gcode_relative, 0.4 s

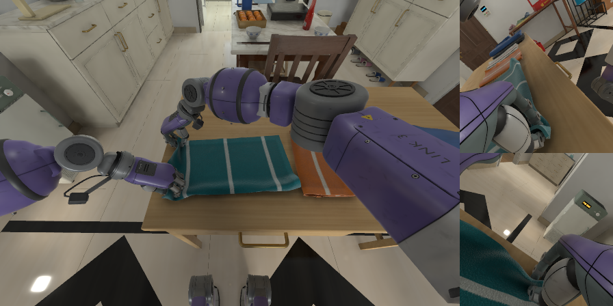R 534 174 774, 0 -3 -100, 1 100 -3, 2, tips 16 43 121, 21 59 124, 4 60 124, -13 59 122. L 355 166 776, 1 -10 -100, -3 99 -10, 0, tips 16 -43 121, 21 -59 124, 4 -58 123, -12 -57 122. Base. Head 0 54. Camera 181 -1 1213, 58 0 -81, 0 -100 0

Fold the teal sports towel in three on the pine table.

T1 G91 G1 X-0.1 Y0.2 Z0.7 A-0.8 B0.0 C0.3 S0.0
T1 M100 (thumb) 0.4 3.9 -3.6
T1 M100 (index) 0.0 -2.5 -1.4
T1 M100 (middle) 0.5 -2.7 -0.9
T1 M100 (ring) 0.0 -1.9 0.0
T2 G91 G1 X-0.3 Y-0.2 Z-0.2 A-1.7 B-0.3 C0.0 S0.0
T2 M100 (thumb) 1.6 -7.9 -6.4
T2 M100 (index) 0.5 5.9 -2.8
T2 M100 (middle) 0.8 3.8 -1.2
T2 M100 (ring) 0.0 2.3 0.0
